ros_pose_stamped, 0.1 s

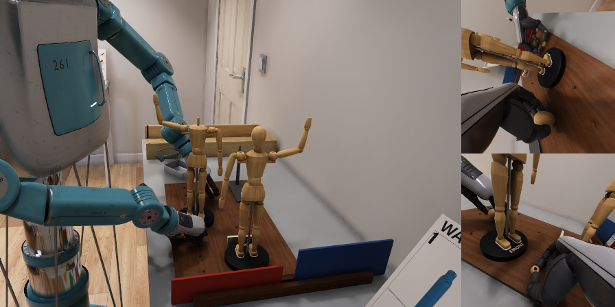R 395 -3 789, -16 41 -90, 93 37 0, 4, tips 18 32 106, 19 59 108, 6 44 69. L 409 221 822, 38 30 -87, -60 80 1, 25, tips 15 -27 124, 24 -67 125, 6 -67 125. Base. Camera 585 -727 1333, -12 92 -36, 99 15 6
right_pose: {position: {x: 0.3946, y: -0.0032, z: 0.7888}, orientation: {x: -0.545, y: -0.807, z: -0.126, w: 0.187}}
right_gripper: {position: 0.0039}
right_thumb: {thumb_x: 0.0182, thumb_y: 0.0324, thumb_z: 0.1064}
right_index: {index_x: 0.0185, index_y: 0.0589, index_z: 0.1083}
right_middle: {middle_x: 0.0062, middle_y: 0.0436, middle_z: 0.0689}
left_pose: {position: {x: 0.4086, y: 0.2214, z: 0.8222}, orientation: {x: -0.306, y: 0.919, z: 0.082, w: 0.236}}
left_gripper: {position: 0.0251}
left_thumb: {thumb_x: 0.0154, thumb_y: -0.0273, thumb_z: 0.1244}
left_index: {index_x: 0.0236, index_y: -0.0674, index_z: 0.1254}
left_middle: {middle_x: 0.0062, middle_y: -0.0673, middle_z: 0.1252}
base: {forward: 0.0000, left: 0.0000, turn_left: 0.000}

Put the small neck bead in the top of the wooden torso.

right_pose: {position: {x: 0.3948, y: -0.0022, z: 0.7912}, orientation: {x: -0.545, y: -0.807, z: -0.126, w: 0.187}}
right_gripper: {position: 0.0010}
right_thumb: {thumb_x: 0.0180, thumb_y: 0.0333, thumb_z: 0.1053}
right_index: {index_x: 0.0194, index_y: 0.0549, index_z: 0.1061}
right_middle: {middle_x: 0.0062, middle_y: 0.0436, middle_z: 0.0669}
left_pose: {position: {x: 0.4086, y: 0.2214, z: 0.8257}, orientation: {x: -0.306, y: 0.919, z: 0.082, w: 0.236}}
left_gripper: {position: 0.0106}
left_thumb: {thumb_x: 0.0154, thumb_y: -0.0334, thumb_z: 0.1229}
left_index: {index_x: 0.0230, index_y: -0.0637, index_z: 0.1246}
left_middle: {middle_x: 0.0063, middle_y: -0.0649, middle_z: 0.1243}
base: {forward: 0.0000, left: 0.0001, turn_left: 0.000}
